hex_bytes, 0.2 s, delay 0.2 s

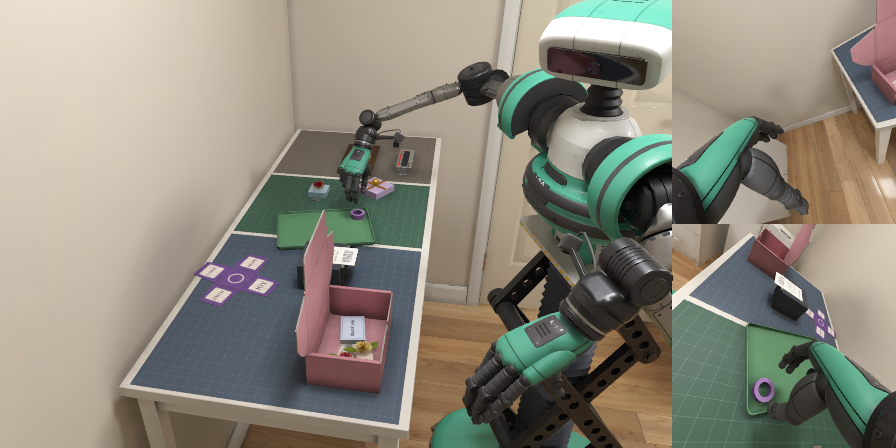R 54 807 1526, -2 100 0, -47 -1 -88, 52, tips 15 14 124, 24 80 125, 6 80 126, -10 41 66, -21 39 60. L 222 572 520, 0 100 0, 99 0 14, 96, tips 15 12 123, 21 -106 124, 4 -106 125, -13 -107 122, -28 -104 102. Base. Camera 888, -1 51 86, 100 2 0

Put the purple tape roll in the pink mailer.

80A80D9348028048B875F800800800800800800800800800800800800800800800800800800800800800000800800800800800800800800800800800800800800800800800800
